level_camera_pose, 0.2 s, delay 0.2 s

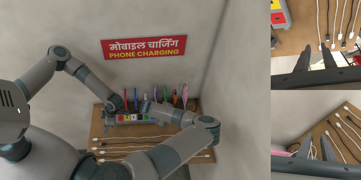R 220 991 602, 79 61 4, -41 58 -70, 28. L -231 1010 581, -32 95 -2, 7 1 -100, 32. Base. Camera 1962, -4 76 65, 100 6 0
R555748401579561504459558430028 L442753395468595498507501400032 B500500500

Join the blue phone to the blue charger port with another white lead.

R563762396584555503490521403028 L429763391443582495508500400032
